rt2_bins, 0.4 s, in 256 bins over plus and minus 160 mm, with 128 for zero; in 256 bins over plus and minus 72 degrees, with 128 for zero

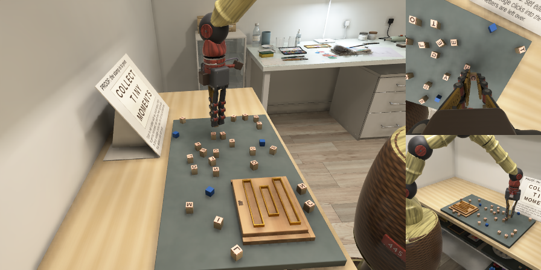R 404 -511 83, 0 0 -100, 8 -100 0, 15. Camera 703 157 472, -30 -80 -53, -93 38 -5

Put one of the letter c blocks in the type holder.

0 139 199 143 128 128 67 254
